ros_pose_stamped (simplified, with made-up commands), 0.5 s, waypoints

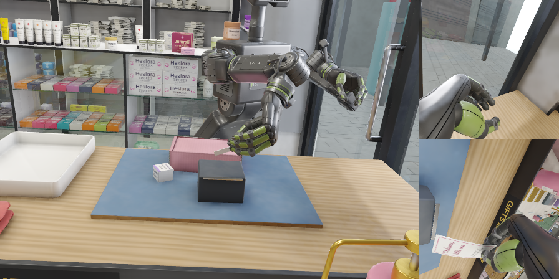R 592 -561 1062, -44 -76 -48, 81 -11 -57, 0, tips 15 42 124, 21 52 125, 4 57 125, -12 49 121, -28 52 110. L 522 -24 1102, 59 -59 -55, -76 -64 -13, 20, tips 15 -29 125, 21 -65 126, 4 -64 125, -13 -65 121, -27 -66 109. Base. Camera 1166 -1060 1357, -75 56 -35, 58 81 6
right_pose: {position: {x: 0.5920, y: -0.5610, z: 1.0619}, orientation: {x: 0.550, y: 0.660, z: -0.505, w: 0.087}}
right_gripper: {position: 0.0000}
right_thumb: {thumb_x: 0.0151, thumb_y: 0.0416, thumb_z: 0.1236}
right_index: {index_x: 0.0212, index_y: 0.0515, index_z: 0.1250}
right_middle: {middle_x: 0.0045, middle_y: 0.0571, middle_z: 0.1245}
right_ring: {ring_x: -0.0123, ring_y: 0.0493, ring_z: 0.1214}
right_little: {little_x: -0.0276, little_y: 0.0520, little_z: 0.1096}
left_pose: {position: {x: 0.5217, y: -0.0239, z: 1.1021}, orientation: {x: 0.784, y: -0.401, z: 0.450, w: 0.148}}
left_gripper: {position: 0.0200}
left_thumb: {thumb_x: 0.0152, thumb_y: -0.0292, thumb_z: 0.1246}
left_index: {index_x: 0.0209, index_y: -0.0646, index_z: 0.1256}
left_middle: {middle_x: 0.0044, middle_y: -0.0638, middle_z: 0.1253}
left_ring: {ring_x: -0.0127, ring_y: -0.0646, ring_z: 0.1214}
left_little: {little_x: -0.0275, little_y: -0.0665, little_z: 0.1094}
base: {forward: 0.0000, left: 0.0000, turn_left: 0.000}

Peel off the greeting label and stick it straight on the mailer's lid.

right_pose: {position: {x: 0.5922, y: -0.5620, z: 1.0626}, orientation: {x: 0.549, y: 0.660, z: -0.505, w: 0.088}}
right_thumb: {thumb_x: 0.0170, thumb_y: 0.0476, thumb_z: 0.1216}
right_index: {index_x: 0.0205, index_y: 0.0470, index_z: 0.1232}
right_middle: {middle_x: 0.0046, middle_y: 0.0556, middle_z: 0.1238}
right_ring: {ring_x: -0.0123, ring_y: 0.0492, ring_z: 0.1214}
right_little: {little_x: -0.0275, little_y: 0.0519, little_z: 0.1096}
left_pose: {position: {x: 0.5217, y: -0.0241, z: 1.1021}, orientation: {x: 0.784, y: -0.401, z: 0.450, w: 0.148}}
left_thumb: {thumb_x: 0.0152, thumb_y: -0.0293, thumb_z: 0.1246}
left_index: {index_x: 0.0214, index_y: -0.0643, index_z: 0.1253}
left_middle: {middle_x: 0.0044, middle_y: -0.0639, middle_z: 0.1253}
left_ring: {ring_x: -0.0127, ring_y: -0.0648, ring_z: 0.1215}
left_little: {little_x: -0.0273, little_y: -0.0662, little_z: 0.1094}
base: {forward: -0.0001, left: -0.0001, turn_left: 0.000}
